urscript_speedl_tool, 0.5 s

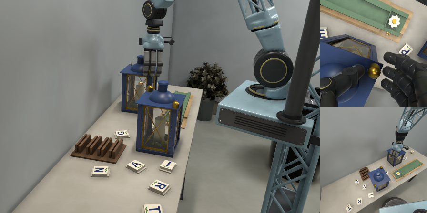R -14 416 1462, 0 100 0, 13 0 -99, 35, tips 0 -30 176, 30 27 178, 0 28 178, -30 27 178. Camera 651, 3 38 92, 100 -7 0

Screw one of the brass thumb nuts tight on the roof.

speedl(in_tool([0.000, 0.000, 0.000, 0.00, 0.00, 0.00]), a=5)
rq_move(217)
set_thumb([0.000, 0.013, 0.000])
set_index([0.000, -0.014, 0.000])
set_middle([0.000, -0.013, 0.001])
set_ring([0.000, -0.016, 0.000])
